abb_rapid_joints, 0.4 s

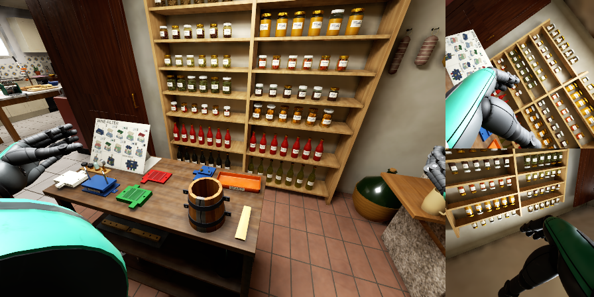R joints 11 40 -13 121 -19 -8 -69, 551 -209 1320, 74 -17 65, 43 86 -27, 96, tips 15 -12 123, 21 106 124, 4 106 125, -13 107 122, -28 104 102. L joints -8 -1 94 143 84 -67 57, 198 520 1329, 96 -25 13, -25 -97 -2, 96, tips 15 12 123, 21 -106 124, 4 -106 125, -13 -107 122, -28 -104 102. Torso joints 412. Base. Head 33 29. Camera 80 49 1498, 74 47 -49, 54 -84 0
T_ROB_R: MoveAbsJ [10.6,39.7,-13.2,120.9,-18.8,-7.8,-68.9], vmax, fine, tool0;
T_ROB_R: g_MoveTo 96.0;
T_ROB_R: Set_thumb [15.1,-12.1,123.1];
T_ROB_R: Set_index [21.1,105.6,124.2];
T_ROB_R: Set_middle [4.0,106.3,125.3];
T_ROB_R: Set_ring [-12.5,106.7,121.6];
T_ROB_R: Set_little [-28.1,104.4,102.2];
T_ROB_L: MoveAbsJ [-8.1,-1.5,94.0,143.3,84.3,-66.7,57.4], vmax, fine, tool0;
T_ROB_L: g_MoveTo 96.0;
T_ROB_L: Set_thumb [15.0,12.0,123.1];
T_ROB_L: Set_index [21.1,-105.6,124.2];
T_ROB_L: Set_middle [4.0,-106.2,125.3];
T_ROB_L: Set_ring [-12.6,-106.9,121.5];
T_ROB_L: Set_little [-28.1,-104.4,102.2];
Set_torso [411.7];
Set_base [0.0,0.0,0.0];
Set_head [32.5,28.8];

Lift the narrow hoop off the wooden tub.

T_ROB_R: MoveAbsJ [17.4,40.4,-18.0,116.3,14.2,-33.0,-41.1], vmax, fine, tool0;
T_ROB_R: Set_thumb [14.9,-12.0,123.1];
T_ROB_L: MoveAbsJ [-8.1,-1.4,94.0,143.3,84.3,-66.7,57.5], vmax, fine, tool0;
